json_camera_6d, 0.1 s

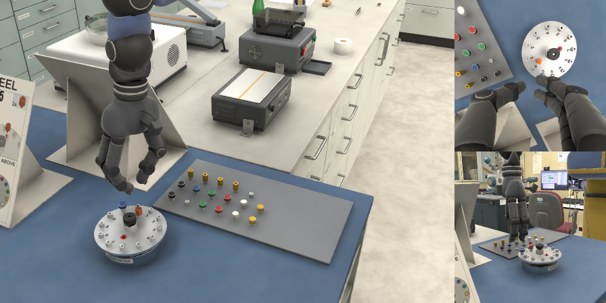R -186 52 930, -8 86 50, -77 27 -58, 16, tips 0 -20 177, 15 18 178, -15 18 178. Base. Camera 659, 0 -84 -55
{"arm": {"position": [-0.186, 0.052, 0.930], "rotation": [0.638, 0.426, -0.641, -0.766, 0.269, -0.584], "gripper": 0.016, "thumb": [0.000, -0.020, 0.177], "index": [0.015, 0.018, 0.178], "middle": [-0.015, 0.018, 0.178]}, "base": [0.000, 0.000, 0.000]}

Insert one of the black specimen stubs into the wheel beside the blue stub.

{"arm": {"position": [-0.147, 0.038, 0.965], "rotation": [0.440, 0.493, -0.751, -0.894, 0.162, -0.417], "gripper": 0.015, "thumb": [0.000, -0.019, 0.176], "index": [0.015, 0.018, 0.178], "middle": [-0.015, 0.018, 0.178]}, "base": [0.000, 0.000, 0.001]}
